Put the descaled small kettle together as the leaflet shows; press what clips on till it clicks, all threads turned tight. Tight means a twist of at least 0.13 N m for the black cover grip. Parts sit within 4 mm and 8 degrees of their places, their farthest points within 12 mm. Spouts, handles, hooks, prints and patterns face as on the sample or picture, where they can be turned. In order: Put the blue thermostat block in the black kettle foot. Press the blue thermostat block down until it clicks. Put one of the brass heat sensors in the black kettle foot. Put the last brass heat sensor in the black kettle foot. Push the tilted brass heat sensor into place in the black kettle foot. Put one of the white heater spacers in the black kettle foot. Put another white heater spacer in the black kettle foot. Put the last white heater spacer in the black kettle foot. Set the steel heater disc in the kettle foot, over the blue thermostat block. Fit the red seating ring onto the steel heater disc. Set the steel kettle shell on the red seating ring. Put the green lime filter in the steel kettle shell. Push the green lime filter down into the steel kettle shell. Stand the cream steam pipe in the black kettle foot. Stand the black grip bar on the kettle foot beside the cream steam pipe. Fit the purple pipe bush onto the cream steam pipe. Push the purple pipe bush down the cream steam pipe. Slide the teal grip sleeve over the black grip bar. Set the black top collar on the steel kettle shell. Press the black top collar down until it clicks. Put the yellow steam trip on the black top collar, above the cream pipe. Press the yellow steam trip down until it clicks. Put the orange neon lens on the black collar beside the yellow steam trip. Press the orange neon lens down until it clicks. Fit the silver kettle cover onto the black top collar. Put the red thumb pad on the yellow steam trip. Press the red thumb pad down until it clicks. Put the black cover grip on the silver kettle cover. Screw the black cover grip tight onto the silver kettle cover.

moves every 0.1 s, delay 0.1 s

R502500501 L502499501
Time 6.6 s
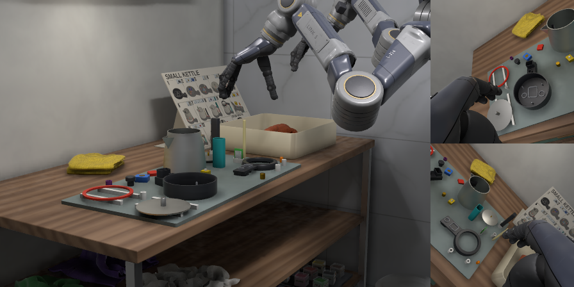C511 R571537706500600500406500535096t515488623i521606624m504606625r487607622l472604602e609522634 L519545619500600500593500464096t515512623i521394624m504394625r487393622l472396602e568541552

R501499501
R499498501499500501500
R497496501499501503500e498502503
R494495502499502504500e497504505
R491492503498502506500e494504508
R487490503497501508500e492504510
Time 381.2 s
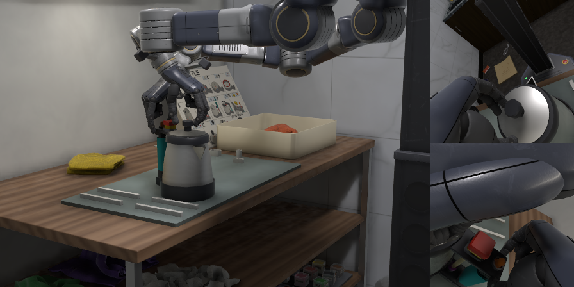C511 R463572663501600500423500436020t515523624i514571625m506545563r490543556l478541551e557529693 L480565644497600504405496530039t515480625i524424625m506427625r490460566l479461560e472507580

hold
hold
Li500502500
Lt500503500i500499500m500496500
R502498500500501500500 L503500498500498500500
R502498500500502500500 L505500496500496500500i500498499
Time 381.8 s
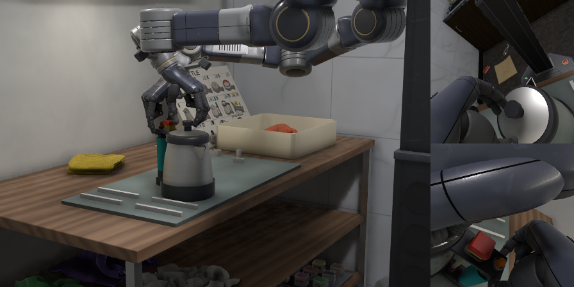C511 R463572663501600499422500437020t514523625i514571625m506545563r490543556l478541551e557529693 L481565644497600504404496529042t515481625i524425626m506424625r490460566l479461560e472507579

R502499500501503500500 L504499495500491499500
R502499500501503500500 L502499495499486499500i500499500
R502499500500503500500 L501499494499483499500e494501484
R502499500500503500500t498520495 L501499494499482498500e494501482
R503499500500503500500 L500499494499481498500e494501481
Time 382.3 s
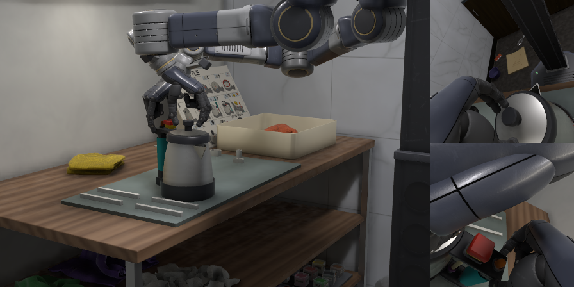C511 R463572664501600500418500443020t512522625i515571625m506545563r490543556l478541551e559529694 L481565641498600502400498503044t515482625i524423625m506423625r490460566l479461560e468508570

R503499500500502500500 L500499494499481499500e495503479
R502499500500501500500 L500498494499482499500e496504479
L501498495500484498500e497504481
R501499500 L501500496500488499500e498502486
Rt500520494i503479494 L501499497500492500500
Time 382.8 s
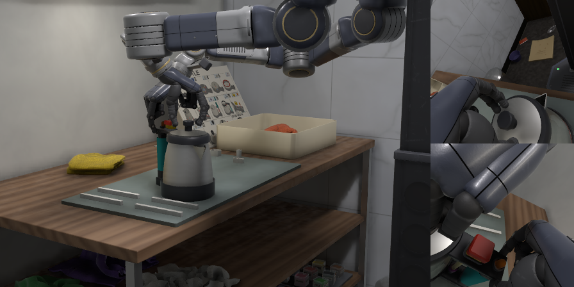C511 R464572664501600499417500445020t512522625i515570625m506545563r490543556l478541551e560529694 L481564638501600500404501472044t515482625i524423625m506423625r490460566l479461560e466509560

L501499499500496500500
hold
hold
L502499499500500500500
hold
Lt500495500i500504500m500504500
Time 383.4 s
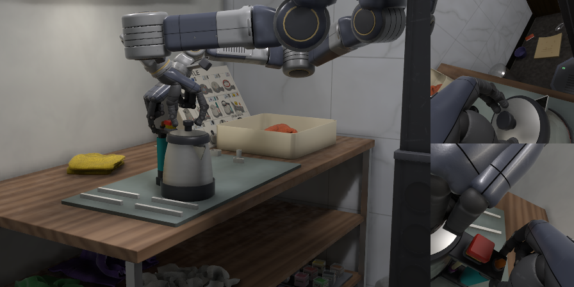C511 R464573664501600499417500445020t512522624i515571625m506545563r490543556l478541551e559529694 L481564638501600500405501469044t515482625i524423625m506423625r490460566l479461560e466509558

Rt501520495 L501500500i500505500m500505500
Lt500495500i500505500m500505500
Lt500495500i500505500m500505500
L501499499t500496500i500505500m500505500
Lt500496500i500505500m500505500
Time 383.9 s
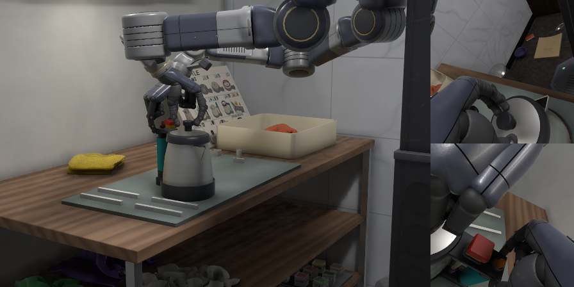C511 R464572664501600499417500445020t513522624i515571625m506545563r490543556l478541551e559529694 L481564638501600500405501469031t515476625i524430626m506430625r490460566l479461560e466509558

Lt500495500i500506500m500505500
Lt500495500i500506500m500501500
Lt500495500i500500499
Lt500492498i499505498m500505498r500500499l500500499
Lt501484495i498509497m499510496r500500497l500500497
Lt502480493i498513497m499512496l501500497
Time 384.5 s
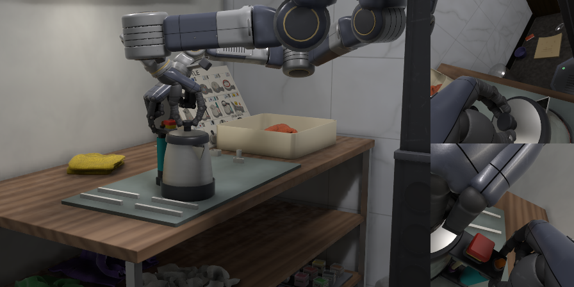C511 R464572664501600499417500445020t513522624i515571625m506545563r490543556l478541551e559529694 L481564638501600500405501469022t515471625i524434625m506433625r490460565l478461559e466509558

Rt501521495 Lr500500497
Lt502480493i499513497m500512496r500500497l501499497
Lt502479493i498513496
Lt502478492r500500497l500500498
Lr500499497l500500498
L501499500500501500500t502477492i498513496l500500498
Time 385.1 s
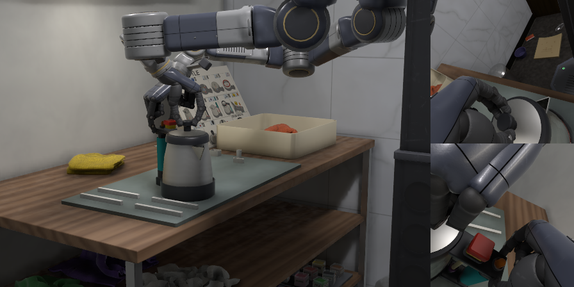C511 R464572664501600499417500445020t513522624i515571625m506545563r490543556l478541551e559529694 L481564638501600500405501469020t515470624i524435626m506435625r490460560l479460554e466509558

L501500500500507500500m500512495r500499498l500499498
L501500500500513501500
L501500500500515501500r500499498l500499499
L501501499500516500500
L501501499500516500500t498476491m500509496r499499499l500499499e504497519
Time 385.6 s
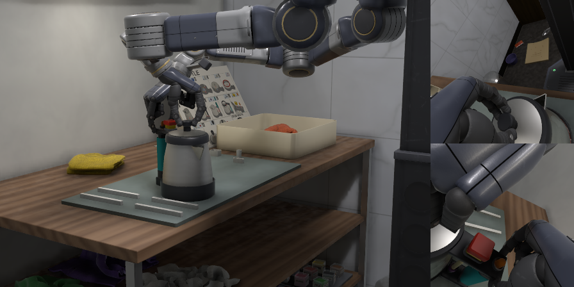C511 R464572664501600499417500445020t514522624i515571625m506545563r490543556l478541551e559529694 L481564638501600500401501487020t519471625i524435626m506437625r490458557l478459552e467509565

L501500499500515501500
L501500499500510501500
Rt501521495 Lt494477492r500499499
hold
Lt492477491m500508497
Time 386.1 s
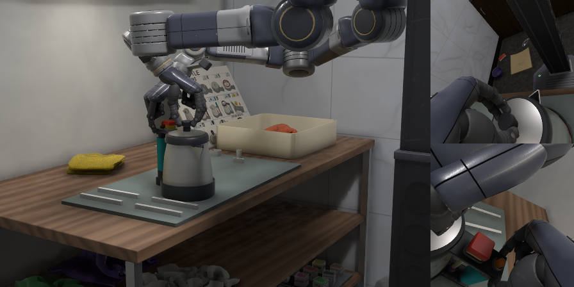C511 R464572664501600500417500445020t514522624i515570625m506545563r490543556l478541551e559529694 L481564638500600500400500504019t521470624i523435626m506437624r490457556l478458551e468508569

Rt501516496i502485496 Lt495483494i499510497m500506498
Rt500505499i501495499 Lt498494498i500504499m500502499
Rt500499500i500501500 Lt500501500i500499500m500499500
Rt500498500i500502500 Lt500502500i500498500m500498500
Rt500497500i500503500 Lt499503500i499497500m500497500
Rt500496500i500504500 Lt499504500i500496500m500496500
Rt500495500i500505500m500499505r500500503l500500503 Lt497506500i500495500m500492500r500502504l500502504
Rm500500506r500499504l500499503 Lt496504500m500494500r500501503l500501503
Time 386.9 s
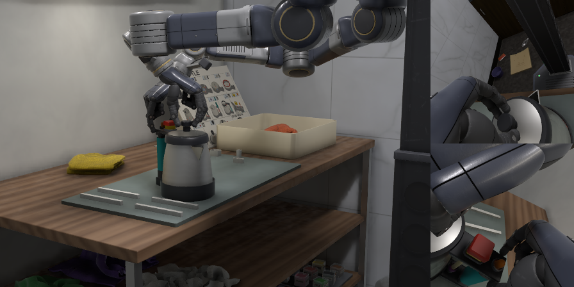C511 R464572664501600499417500444028t514517624i515575625m506545563r490543556l478541551e559529694 L481565638500600500400500504029t521475624i523431626m506433625r490457556l478458551e468508569

Rm500500506r500498507l501498506 Lt495503500r500502507l501502505
Rm500500506r500499504l500499504 Lr500501504l501500503
Rt501500500m500499505r500500504l500500503 Lt498500500l500500503
Rr500500502l500500502 Lt499500500r500500502l500500502
Rr500500502 Lr500500502
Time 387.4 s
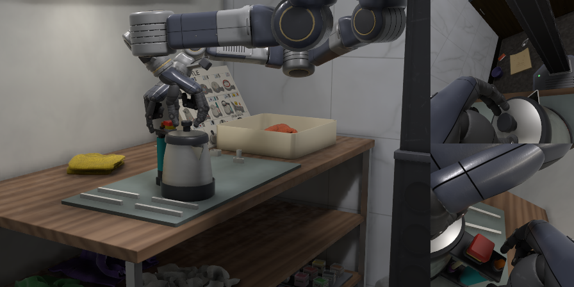C511 R464572664501600499417500444031t515515624i515578625m506543573r490541563l478540557e559529694 L481565638500600500400500504036t516479624i523428626m506428625r490460563l478460557e468508569

Rr500500502 Lr500500502
Rl501500501 Lr500500502l501500501
R501498499t500498500i500502500m500500501r500499501 L501498499t500504500i500496500m500496501
R502492498r500499501 L501493499t500507500i500493500m500493501
R503484498i500502500 L500486498500499500500m500494500l500501501
R508475503500502499500 L497481490500495500500
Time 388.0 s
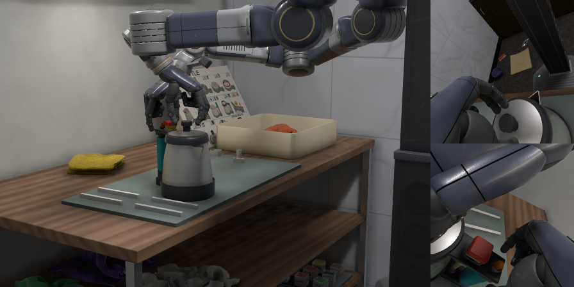C511 R464569664500600499417500444033t515513624i515580625m506543574r490540566l479540559e559528695 L481562638500600500400500504048t515484624i523422626m506422626r490460566l479461559e468507569

R515470511500505499500 L493478480500490500500
R524471521500509500500e522489517 L490479473500486500500e493490464
R530476528500511500500e531492519 L489481471500483500500e495490460
R532479531499512500500e533494517 L488481471500483500500e498491460
R530481530499512500500 L489481471500483499500e500494462
